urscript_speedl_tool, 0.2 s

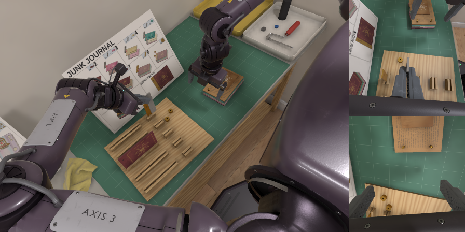R 19 703 536, -16 98 9, 80 18 -57, 110. L -179 623 447, 48 77 42, 68 -2 -73, 2. Base. Camera 831, -11 85 51, 99 13 0

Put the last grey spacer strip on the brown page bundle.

speedl(in_tool([-0.197, -0.058, -0.092, 0.59, -0.12, -0.18]), a=5) # right
rq_move(0) # right
speedl(in_tool([0.007, 0.017, -0.058, -0.18, 0.12, -0.47]), a=5) # left
rq_move(255) # left
set_base([0.000, 0.000, 0.00])
